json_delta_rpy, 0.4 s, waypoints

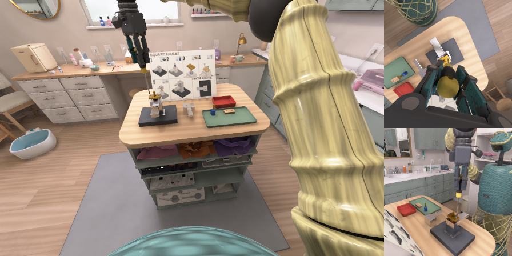R 766 160 310, -1 0 -100, 64 76 -1, 31. Base. Camera 132 -32 462, 76 -2 -65, -4 -100 -2

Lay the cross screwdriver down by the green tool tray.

{"arm": {"position": {"x": 1.2, "y": -7.2, "z": 17.6}, "rotation": {"roll": 0.1, "pitch": 0.0, "yaw": -19.6}, "grip": 0.00}, "base": {"forward": -0.1, "left": 0.0, "turn_left": 0.0}}
